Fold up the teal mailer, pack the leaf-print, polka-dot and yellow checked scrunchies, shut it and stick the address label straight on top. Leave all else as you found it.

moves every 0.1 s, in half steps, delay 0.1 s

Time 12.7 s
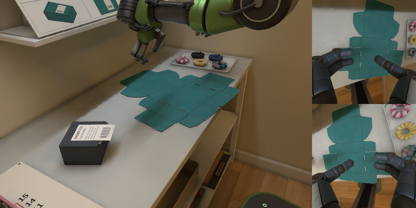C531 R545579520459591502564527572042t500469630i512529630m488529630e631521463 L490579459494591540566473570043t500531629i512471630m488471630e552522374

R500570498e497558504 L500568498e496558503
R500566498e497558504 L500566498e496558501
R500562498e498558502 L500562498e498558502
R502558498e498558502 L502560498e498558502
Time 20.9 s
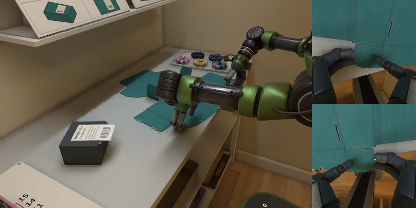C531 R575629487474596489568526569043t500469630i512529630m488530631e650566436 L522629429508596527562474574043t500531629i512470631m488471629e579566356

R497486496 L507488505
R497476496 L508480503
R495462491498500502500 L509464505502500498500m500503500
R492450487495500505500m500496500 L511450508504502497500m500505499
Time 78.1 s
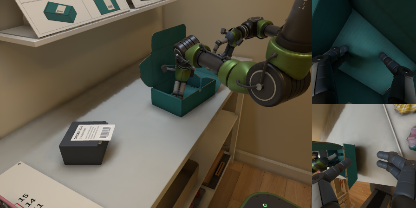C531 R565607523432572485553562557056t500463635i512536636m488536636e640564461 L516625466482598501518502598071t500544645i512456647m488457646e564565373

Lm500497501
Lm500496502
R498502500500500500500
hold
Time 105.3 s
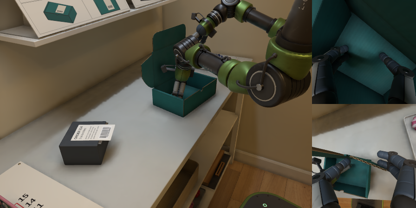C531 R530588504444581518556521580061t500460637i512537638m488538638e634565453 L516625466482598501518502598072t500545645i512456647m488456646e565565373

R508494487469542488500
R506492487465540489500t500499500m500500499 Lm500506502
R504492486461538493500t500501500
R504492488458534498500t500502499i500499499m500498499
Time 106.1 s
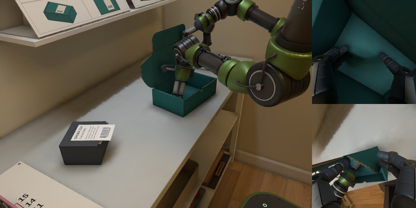C531 R532586500453588502581541542060t500461635i512537637m488540637e635565451 L516625466482598500518503598072t500545645i512456647m488456647e564565374

R508492499460488527500m500495500
R508490501462484531500
R508492501462482531500m500495500
R508492501462482531500
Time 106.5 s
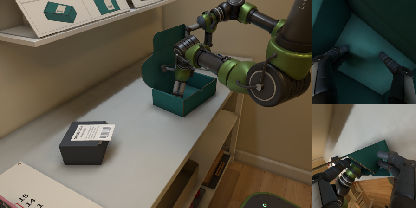C531 R533585500443580482572560535059t500462636i512537637m488538637e636565453 L516625466482598501518503598072t500545646i512456647m488456647e564565374

R508492501460480531500m500495499
R508492503460480531500t500503496i500497496m500497500
R506494503460482531500t500506499i500497499m500495499 Lm500506500
R504496503458486527500t500506499i500497500
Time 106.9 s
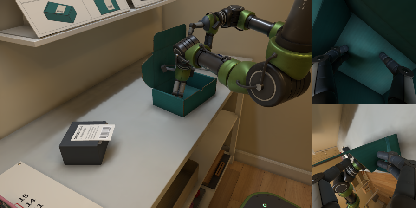C531 R534583499434564460557577528056t500463634i512535636m488537637e634564457 L516625466482598501518503598072t500545646i512456647m488456647e564565373

R503498504455492522500t500505499i500497500m500494498
R501500508451498516500t500504498i500497499
R501502510448502511500t500503498i500497498m500495498
R499504510446504509500t500503498m500495498
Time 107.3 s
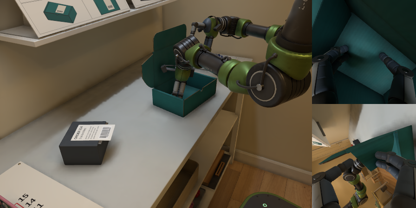C531 R535582500429544445547588510046t500470633i512532635m488534636e632563462 L516625466482598501518502598072t500545646i512456647m488456646e565565373

R497506510447504507500t500503498i500497498m500495498 Lt500504500m500506501
R497506510447504505500
R497508510452504498500t500499500i500499499m500498499
R495508509455504486500t500495501i500503500m500502500
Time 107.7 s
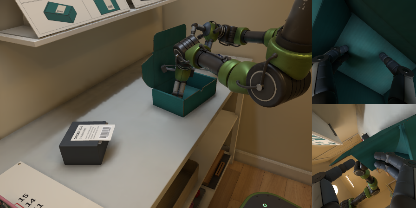C531 R535583501427524436543589485040t500472631i512529633m488530633e630562465 L516625466482598501518502598072t500545646i512456647m488456646e565565373

R493508507461504475500t500492502i500505501m500504501
R491508505464504465500m500505501
R491510505467504459500m500505501
R489510505467504457500i500502500
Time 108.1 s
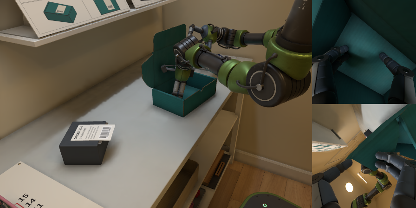C531 R534584503429519433553578466050t500465632i512533634m488532633e629561466 L516625466482598501518502598072t500545645i512456647m488456646e565565373

R489510507467504457500m500504501
R489510505469502458500i500500499m500502500
R490510503479494459500
R490508499489484460500
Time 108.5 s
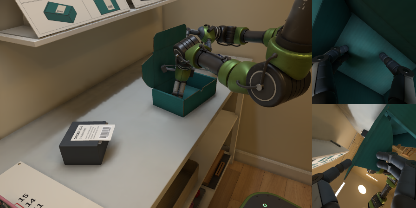C531 R533585504433523430568557454053t500465633i512534634m488536634e630562466 L516625466482598501518502598072t500545645i512456647m488456646e565565373

R489506492499472464500
R489506488503466466500m500499500
R487506488506462467500
R490506487508460467500t500501500m500498500
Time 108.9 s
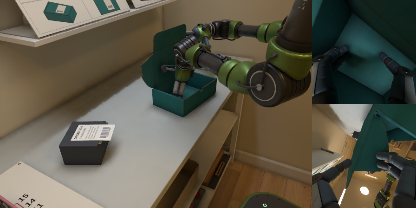C531 R531587502448533421583542463053t500465633i512534633m488536633e625559471 L516625466482598501518502598072t500545645i512456647m488456646e565565373

R488506486508460467500t500501498i500500499m500497499
R488506482504466470500t500504497i500497498m500494498 Lm500505502
R483508474497488475500t500505498i500496499m500494499
R479508463490510485500t500512496i500491497m500490497
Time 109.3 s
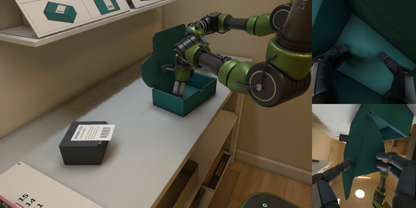C531 R530588500471542414594528482049t500467631i512532632m488533632e617554478 L516625466482598501518502598072t500545645i512456647m488456646e565565373

R473506458487526492500t500517492i500487495m500486495
R471504458488530496500t500520487i500484492m500482492
R470504466490526499500t500511493i500491495m500488495
R473504474494520501500t500506500i500492499m500489498 Lt500505500m500505501
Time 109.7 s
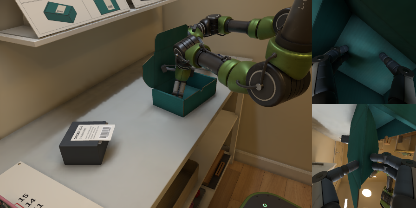C531 R526589495464539415593521471019t500484622i512519627m488521627e618556474 L516625466482598500518503598072t500545645i512456647m488456647e564565373

R477504479496514501500t500501505i500493500m500494501
R480504483498512502500t500502505i500492500m500495502
R482502487497514504500t500504502i500492499m500495500
R485502492497514504500t500506500i500492498m500494499
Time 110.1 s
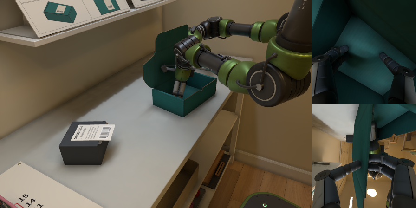C531 R523589492457537417590521463010t500487625i512514626m488513627e620558470 L516625466482598500518503598072t500545645i512456647m488456647e565565373

R487502494497512504500t500506498i500493498m500494498
R487504494498510502500t500508498i500490497m500493498
R485504494498508502500i500488496m500493498
R483504494t500508498i500487495 Lm500505500
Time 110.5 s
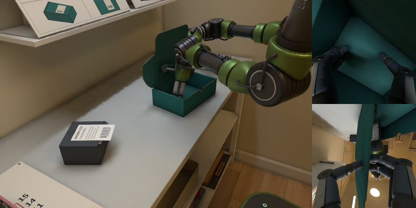C531 R521589492452535420588521457004t500490625i512513627m488509627e622559468 L516625466482598500518503598073t500546645i512456647m488456647e564565374

R483506494500504502500t500509496i500486494m500491496
R485506492500504502500t500508497i500487494m500492496 Lt500502501
R485506492t500507498i500488495m500493497
Rt500505499m500494497 Lt500501501
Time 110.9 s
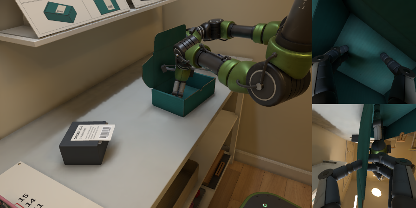C531 R520589493450534421586521454004t500490626i512513627m488509627e622559468 L515625467481598501518503598075t500547645i512456647m488455646e564565374

R489506488500502500500t500505499i500489495 Lm500506501
R493506491t500504500i500491496m500495498
Rt500503500 Lt500499500
Rt500502501i500492497m500496498
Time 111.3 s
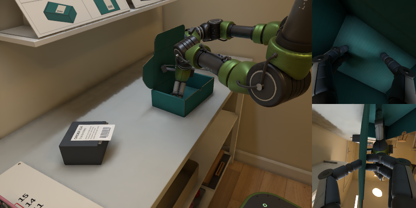C531 R519589492449534421586521453004t500489627i512512628m488509628e621559467 L516625466482598501518502598075t500548646i512456647m488456646e565565373

Rt500501501i500493497m500497498 Lt500498500
Ri500494497
Rm500498498
Rt500501501i500495498m500499499 Lt500497501
Rt500501500i500496498 Lm500505502
Ri500499500 Lt500496501
Rt500500499i500501500m500501500
Rt500498500i500502501m500502501 Lt500496500
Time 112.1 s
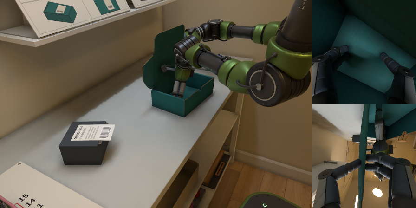C531 R519589492449534421586521453005t500488628i512511627m488508627e622559467 L516625467482598501518502598074t500547646i512456647m488456647e564565374

Rt500496500i500504501m500504501
Rt500495500i500505500m500505500
Rt500486501i500515502m500516502 Lt500495500
Rt500478501i500522504m500525502 Lm500505501
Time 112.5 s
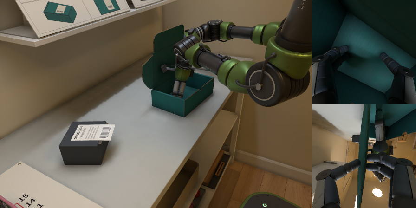C531 R518590492449534421586521453012t500484628i512515628m488512628e622559467 L516625467482598501518503598074t500547646i512456647m488456647e564565374

Rt500477500i500517504m500526502
Rt500490500i500508501m500521501 Lt500494500
Rt500500501m500507501
Rm500497501 Lt500494500
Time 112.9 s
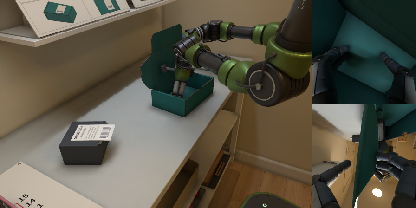C531 R518590492449534421586521453055t500463629i512534632m488537630e622559467 L516625467482598500518503598074t500547645i512456647m488456647e564565374

R500500500m500492501
R504500503
R508500503
R511498506500500498500i500499500
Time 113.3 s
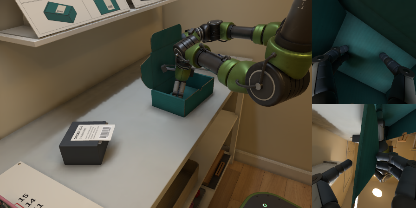C531 R519590492449534421586521453050t500466630i512533631m488534631e622559467 L516625467482598500518503598073t500546645i512456647m488456647e564565374

R513498506498500498500
R513498506 Lt500494501
R513498506498500498500
R514498504m500498500
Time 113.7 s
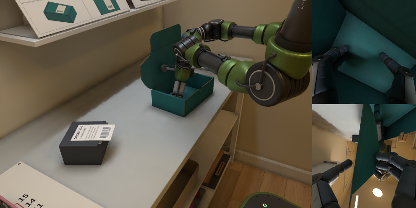C531 R520590493449534421586520453049t500466630i512532631m488533631e623560467 L516625467482598500518503598073t500546645i512456647m488456647e564565374

R513498506498500498500 Lm500505500
R513498506
R513498506498500498500
R513498506
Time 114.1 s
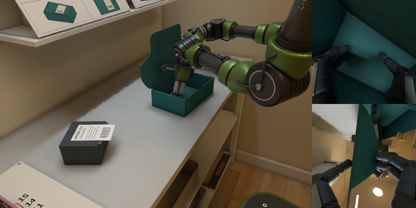C531 R523590494449534421586519453049t500466630i512532631m488532631e624560467 L516625467482598501518502598073t500545646i512456647m488455646e564565374

R513498506498498498500 Lt500495500
R513498506
R515498508499498496500i500501501m500501501 L503518492t500499500i500496500m500501501
R522498517 L503508492
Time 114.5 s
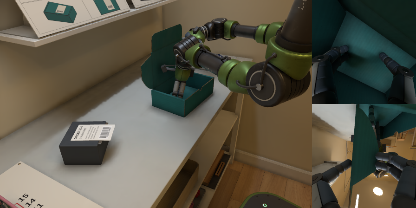C531 R525589495450534420587518453049t500466630i512532631m488532631e624560467 L516625467482598501518502598073t500545646i512456647m488455646e565565373

R528498530501496496500 L503496492t500500501m500500502
R538498547502492498500 L503484492t500501501m500499502
R547498557504488499500t500496506i500504505m500504505 L505472495500502500500t500495497i500504499m500504498
R559494544516484498500t500491514i500510514m500511514 L512450498505512505500t500496496i500505498m500503496
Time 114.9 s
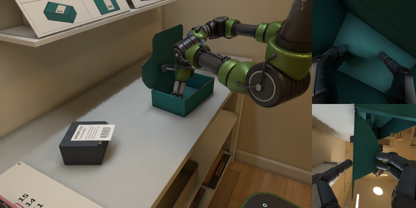C531 R528589499452535419588516455050t500466630i512533632m488533632e624560469 L516625466482598500518503598075t500546646i512453647m488456647e565565373

R570490523529482498500 L523432497513522510500i500505497
R572486504540478499500i500506509m500506509 L519420490516534514500t500495499i500504500m500503499
R574486490545476498500t500496504i500502503m500502503 L509418479520540515500t500501499i500501498m500499499
R569486479547476498500m500500501 L488422470520542515500t500501500
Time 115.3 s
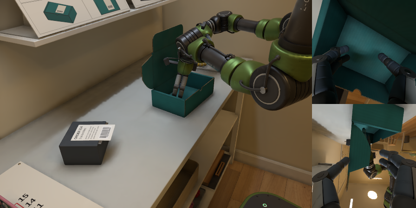C531 R538589504459544420591520464070t500457644i512544645m488544646e626559471 L518617466479598506527499596066t500542642i512458645m488459644e567566369

R566488473547476498500 L469430462520544513500
R559490468547476498500 L452436455520544513500
R555490463547476498500 L440442450519544511500
R548492458547476498500 L435450445519544511500
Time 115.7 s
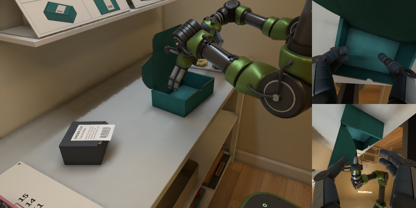C531 R548587501469563429595526482073t500454646i512545646m488544646e630562466 L515605461475594522548492587067t500542642i512459643m488459643e569566364

R541494453547476498500 L429456442519544511500
R529498447549476498500 L427460444521544511500
R518500444549476498500 L424462448521544511500
R502506440549476498500 L427466456519544511500
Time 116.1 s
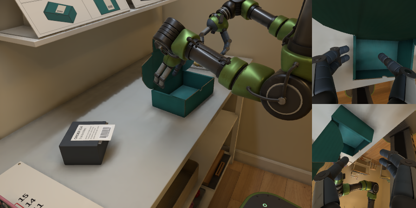C531 R555587495478580444596527500073t500454646i512545646m488544646e634564458 L504598454477590537567487573067t500542642i512458643m488458643e568566363

R488508438547476498500 L430468462519544509500
R472514438547476498500 L439470476519546509500
R462520436547478496500 L445470489519546509500
R450528435547478498500 L459468505519546509500
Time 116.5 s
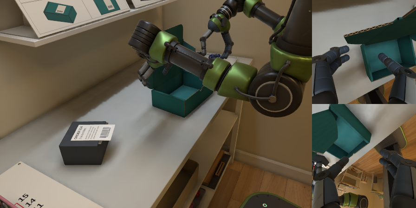C531 R554588487485592464595523519073t500454646i512545646m488544646e638565451 L494593448484585551583484554067t500542642i512458643m488458643e561565367

R442536436549478498500 L472470516517542508500
R434550439549478498500 L484478516513532506500
R427564442549478498500
R420584451546478500500
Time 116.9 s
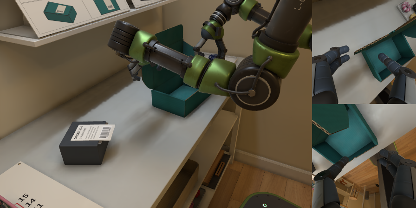C531 R546594478490599486593515535073t500454646i512545646m488544646e638566447 L488589450493579561593484532067t500542642i512458643m488458643e551563371

R414600462544478500500
R416612477538480501500 L502498500
R419614487534482501500
R432604495526484499500
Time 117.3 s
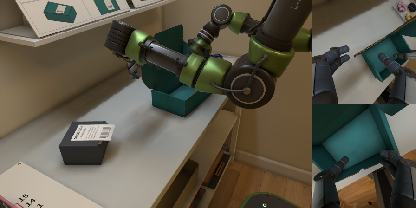C531 R533608472491599509588504547073t500454646i512545646m488544646e634565446 L488588450495578563595484528067t500542642i512458643m488458643e550563371

R445584501520488501500
R467554502
R484528502506496501500
hold
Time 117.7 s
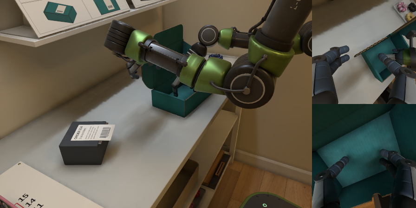C531 R523622472491597520584497554073t500454646i512545646m488544646e627564447 L488588450495578563594484528067t500542642i512458643m488458643e550563371

R500502500
hold
hold
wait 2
R504498501 L504498501
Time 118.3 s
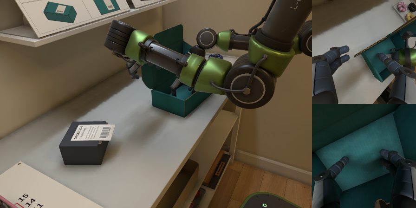C531 R523623472490597521584496554073t500454646i512545646m488544646e626564447 L488588450495578563594483528067t500542642i512458643m488458643e550563371

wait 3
R504498501 L504498488500492500500
R502500500 L505498480500486500500
R500508500500496500500 L500498482500486500500
R498516498500492500500 L495498495
